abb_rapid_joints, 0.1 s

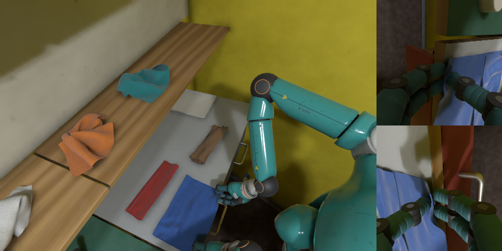R joints 102 39 -127 132 23 -70 -43, 387 -113 826, 60 6 -80, -80 -7 -60, 2, tips 0 -19 145, 12 0 146, -12 0 147. L joints 73 40 -96 132 -157 97 119, 368 99 827, 61 6 -79, 79 8 61, 0, tips 0 16 146, 12 -1 147, -12 0 147. Torso joints 482. Base. Camera 236 279 1659, 40 -58 -71, -86 -50 -7
T_ROB_R: MoveAbsJ [102.1,38.9,-126.6,132.3,22.9,-70.1,-42.8], vmax, fine, tool0;
T_ROB_R: g_MoveTo 1.8;
T_ROB_R: Set_thumb [0.0,-18.6,145.3];
T_ROB_R: Set_index [11.5,0.5,146.4];
T_ROB_R: Set_middle [-11.5,0.3,146.9];
T_ROB_L: MoveAbsJ [73.0,40.5,-95.7,132.2,-156.8,96.6,119.1], vmax, fine, tool0;
T_ROB_L: g_MoveTo 0.0;
T_ROB_L: Set_thumb [0.0,16.2,145.6];
T_ROB_L: Set_index [11.5,-0.7,146.8];
T_ROB_L: Set_middle [-11.5,-0.3,146.7];
Set_torso [482.3];
Set_base [0.0,0.0,0.0];

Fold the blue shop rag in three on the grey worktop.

T_ROB_R: g_MoveTo 0.1;
T_ROB_R: Set_thumb [0.0,-13.6,145.3];
T_ROB_R: Set_index [11.5,0.7,146.9];
T_ROB_R: Set_middle [-11.5,0.3,147.0];
T_ROB_L: g_MoveTo 0.1;
T_ROB_L: Set_thumb [0.0,11.3,145.6];
T_ROB_L: Set_index [11.5,0.1,146.2];
T_ROB_L: Set_middle [-11.5,-0.3,147.1];
